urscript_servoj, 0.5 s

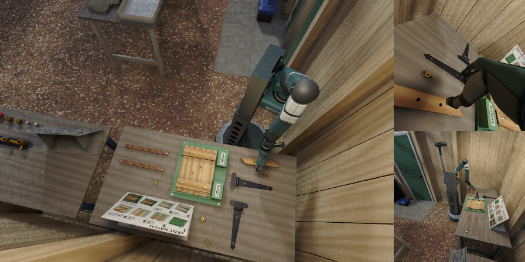R joints 82 37 142 -36 0, 131 -383 941, 0 0 -100, 14 -99 0, 40, tips 15 9 124, 15 84 125, 6 44 74. Torso joints 769. Base. Camera -21 -831 2198, -21 32 -92, 86 52 -1
servoj([1.4275, 0.6383, 2.4858, -0.6299, 0.0003])
rq_move(148)
set_thumb([0.015, 0.009, 0.124])
set_index([0.015, 0.084, 0.125])
set_middle([0.006, 0.044, 0.074])
set_torso([0.769])
set_base([0.000, 0.000, 0.0000])

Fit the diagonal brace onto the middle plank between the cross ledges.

servoj([1.4223, 0.6395, 2.4840, -0.6293, 0.0042])
set_thumb([0.015, 0.008, 0.124])
set_index([0.016, 0.084, 0.125])
set_base([-0.081, -0.010, 0.2494])
